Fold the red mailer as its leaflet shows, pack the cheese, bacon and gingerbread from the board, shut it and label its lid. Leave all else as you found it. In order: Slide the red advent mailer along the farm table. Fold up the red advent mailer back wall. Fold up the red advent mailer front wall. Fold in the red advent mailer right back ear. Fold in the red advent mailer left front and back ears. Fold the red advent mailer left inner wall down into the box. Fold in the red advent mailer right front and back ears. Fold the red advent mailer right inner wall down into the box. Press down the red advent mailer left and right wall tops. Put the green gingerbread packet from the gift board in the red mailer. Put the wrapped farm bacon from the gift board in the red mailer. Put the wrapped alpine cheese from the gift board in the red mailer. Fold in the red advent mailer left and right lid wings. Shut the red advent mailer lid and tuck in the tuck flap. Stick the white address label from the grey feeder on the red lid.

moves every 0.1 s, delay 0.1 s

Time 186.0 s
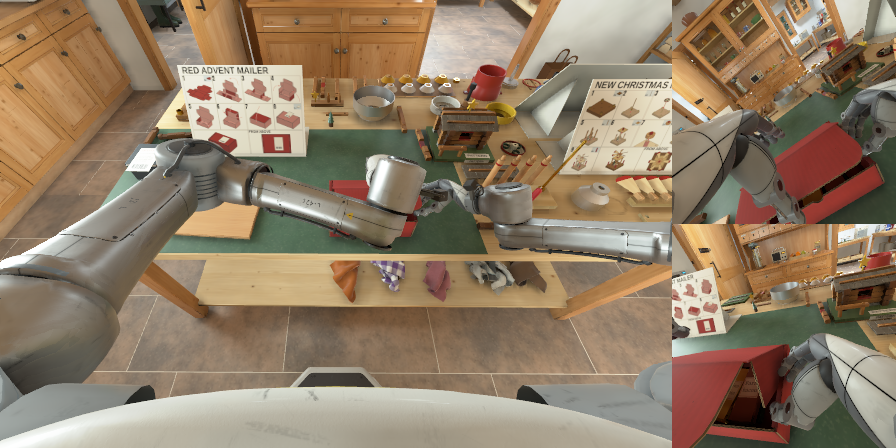C554 R560639366428570502515513598039t514524633i525580635m506580635r489582632e643562281 L529613357500598520498520402104t509510633i525387635m506387635r489387632e441573331 E500554

L499484515491500500500
hold
hold
L500500500
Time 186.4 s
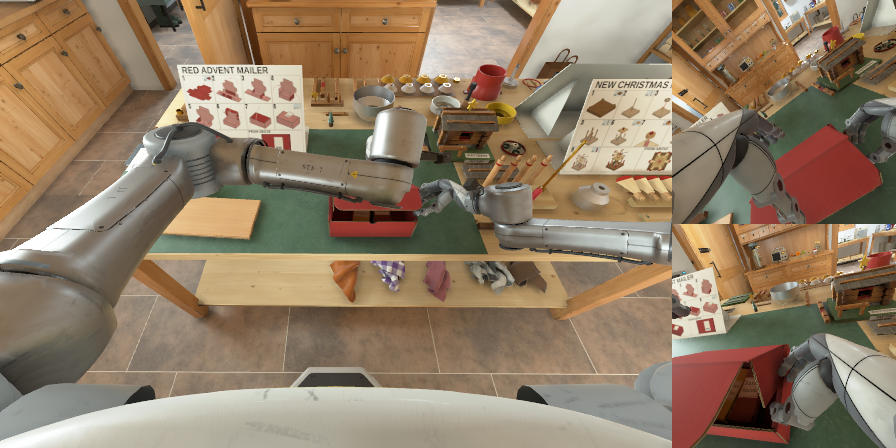C554 R560639366428570502515513598039t514524633i525580635m506580635r489582632e643562281 L529606362500600506498506400104t509510633i525387635m506387635r489387632e440568333 E500554

hold
Lt500504499i500495498m500498499r500499499
Lt498513494i500484491m500489494r500493497
Lt498521489i500478486m500480487r500486492
Lt498524484i500476481m500474481r500479485
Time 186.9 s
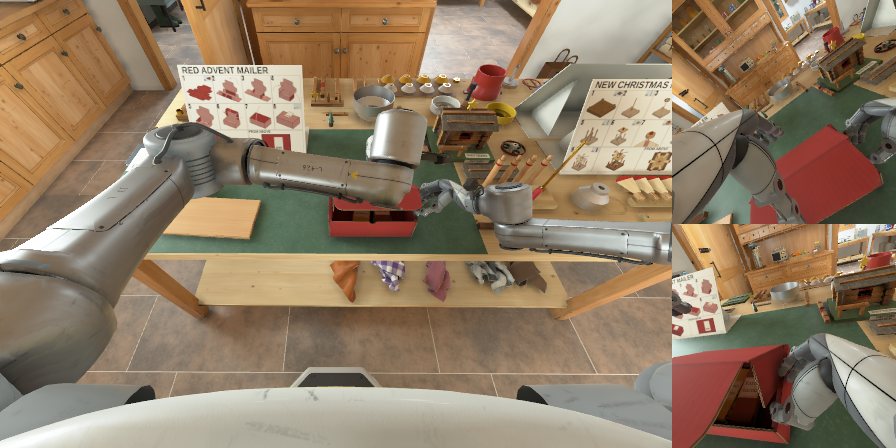C554 R560639366428570502515513598039t514524633i525580635m506580635r489582632e643562281 L529606362500600507498507400104t508515631i525383633m506384634r489385631e440568333 E500554

Li500484484m500483485r500479483
Lt499509492m500491491r500487488
Li500496495m500496495r500492493
Lr500495495
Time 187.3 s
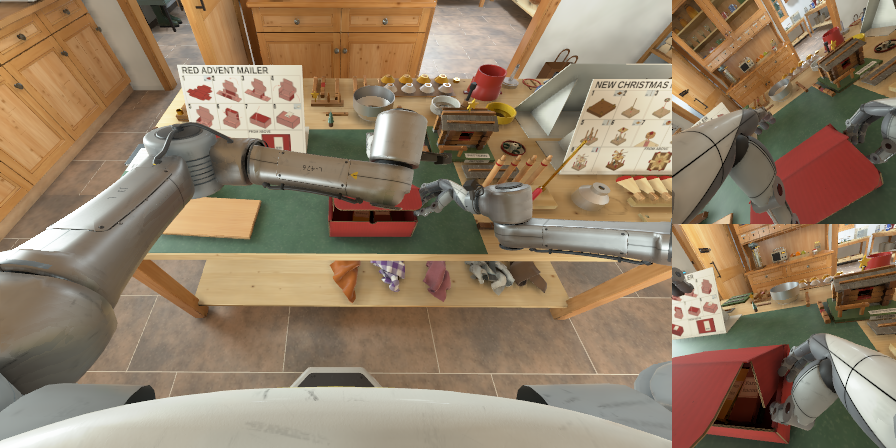C554 R560639366428570502515513598039t514524633i525580635m506580635r489582632e643562281 L529606362500600507498507400104t506538616i525359614m506360615r489362613e440568333 E500554

L499501500i500504503m500502502r500502502
L499506498497500500500t500496503i500508507m500507507r500507506
L500511495494500500500t501492506i500511509m500510509r500511510
L501513493492500500500t501490510i500511510m500511510r500511510
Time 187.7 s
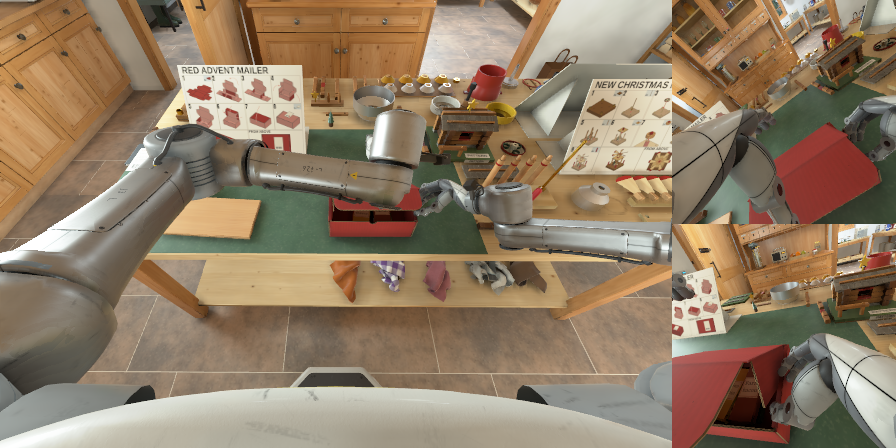C554 R560639366429570502515513598039t514524633i525580635m506580635r489582632e643562281 L529608361500600504498504400104t506537616i525363617m506362617r489363615e440568333 E500554

L501513493492500500500t501488509i500511509m500511509r500511509
L500513494492499500500t501489505i500511508m500511508r500505504
L500513495493499500500t501490503i500505503m500505503r500505503
L500512498495500500500t501494502i500502501m500502501r500504502
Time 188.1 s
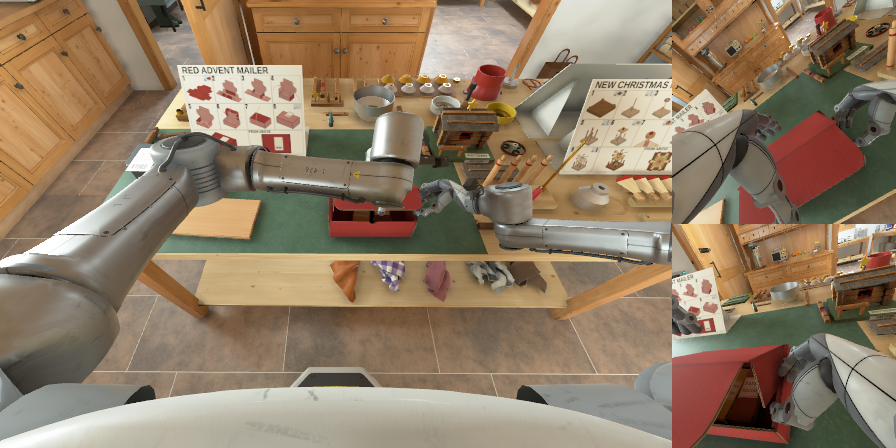C554 R560639366428570502515513598039t514524633i525580635m506580635r489582632e643562281 L530612358500600494499494400104t507526626i525375627m506374628r489374624e441571332 E500554

L499510501t499500501i500503501m500501500
L499509503t499507497i500500501m500501501r500501501
L499508504t500503498i500501502m500502502r500501501
L500508504t500498499i500500501
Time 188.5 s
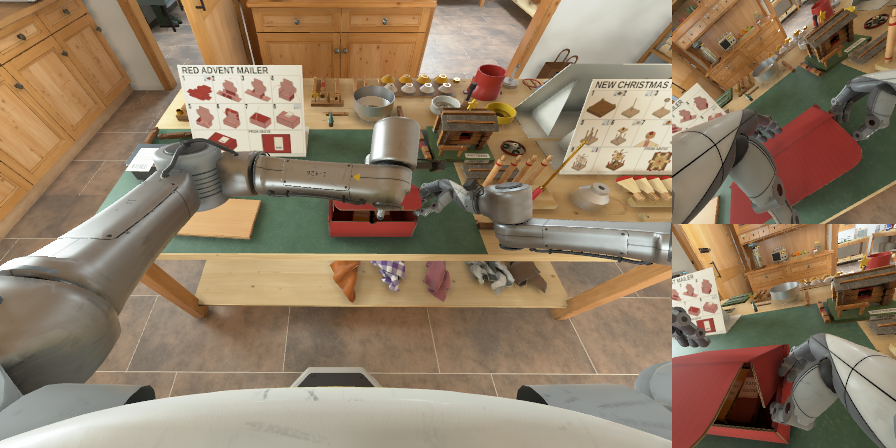C554 R560639366429570502515513598039t514524633i525580635m506580635r489582632e643562281 L530617358499599489499489401104t507522628i525379629m506377629r489378626e441574331 E500554

L500508504t500497500
Lt501496501
L499502501t500491503i500506502m500504501
Lt500498501i500500499m501500500
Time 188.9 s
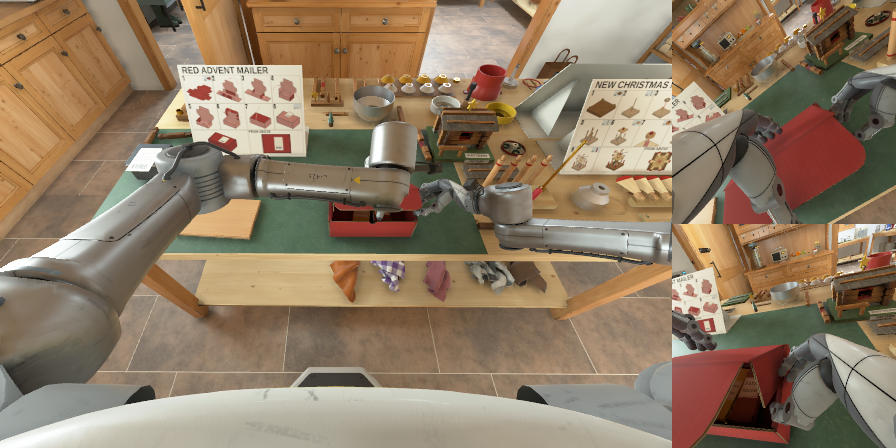C554 R560639366428570502515513598039t514524633i525580635m506580635r489582632e643562281 L530620359499599489499489401104t508520627i525379630m506379630r489379627e441575330 E500554

Li500499499
hold
Li500499500m500499500
hold
L500503502502500500500
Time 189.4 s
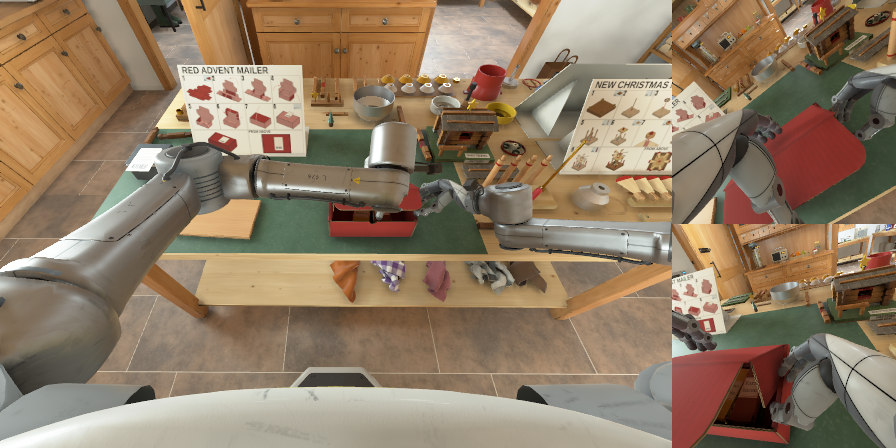C554 R560639366428570502515513598039t514524633i525580635m506580635r489582632e643562281 L530620359499599489499489401104t508518628i525379630m507379631r489379627e441575330 E500554

L500507504504500500500e499502499
L500511504507500500500e498502499
L499511504509500500500
L499511504511500500500
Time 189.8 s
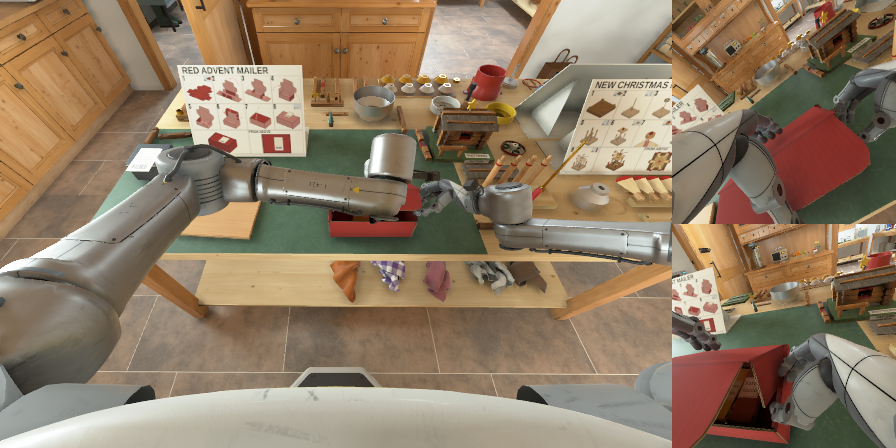C554 R560639366428570502515513598039t514524633i525580635m506580635r489582632e643562281 L530623361499600497499497400104t508519628i525379630m507378631r489379627e441576330 E500554

L499512505511500499500
L500512506510500499500
L500511508509500500500
L499510509507500500500t500499500
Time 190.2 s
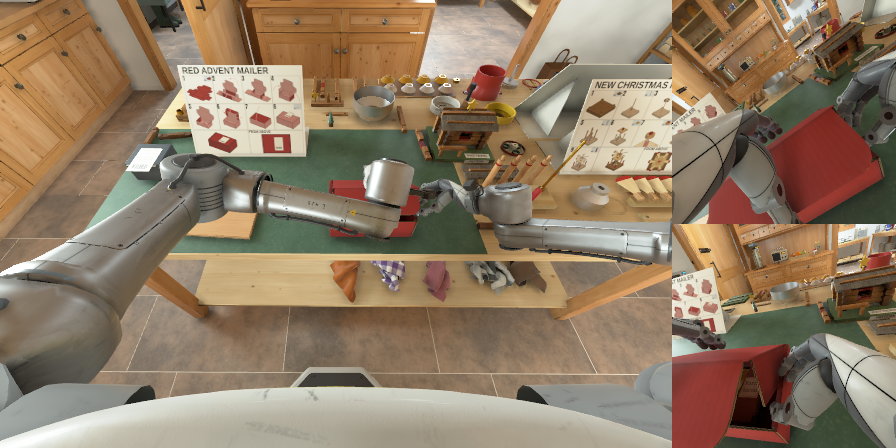C554 R560639367429570502515513598039t514524633i525580635m506580635r489582632e643563281 L530628364500599512499512401104t508519628i525379630m507378631r489379627e440579329 E500554

L499509508506500500500
L499506505504500500500t500498501
Lt500498501
hold
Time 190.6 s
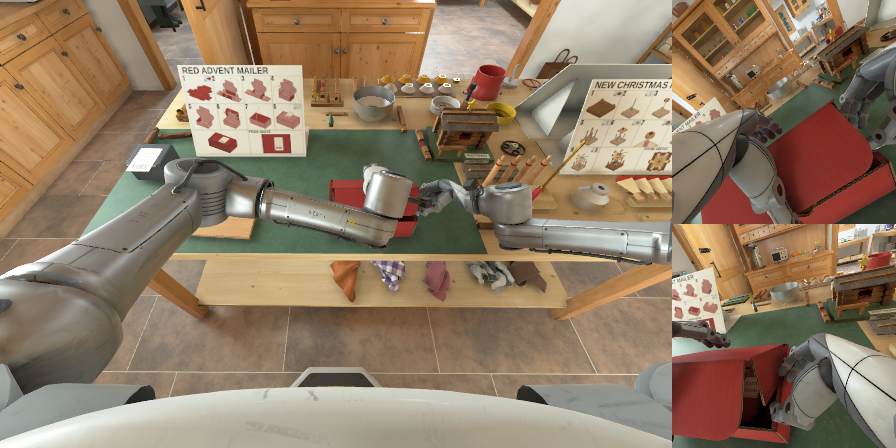C554 R560639367429570502515513598039t514524633i525580635m506580635r489582632e643563281 L530631366500598519499519402104t508520628i525379630m507378631r489379627e441581328 E500554

hold
Lt500497501
hold
hold
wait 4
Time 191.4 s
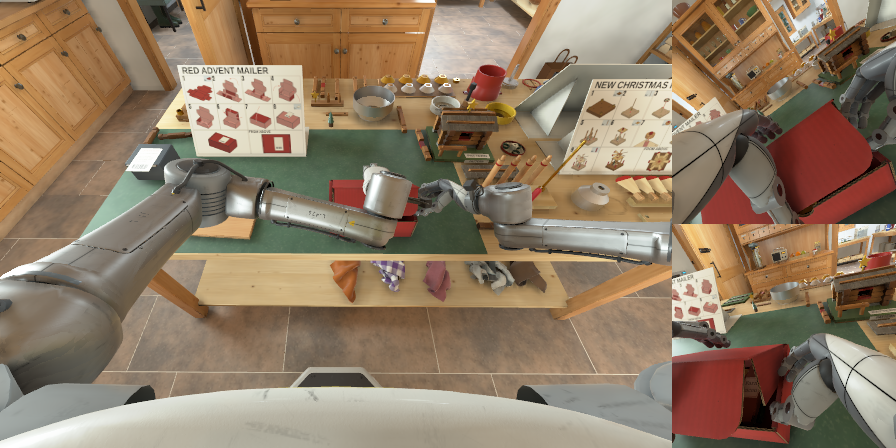C554 R560639367429570502515513598039t514524633i525580635m506580635r489582632e643563281 L530631366500598519499519402104t508519628i525379630m507378631r489379627e441581328 E500554

Lt500497501
hold
hold
hold
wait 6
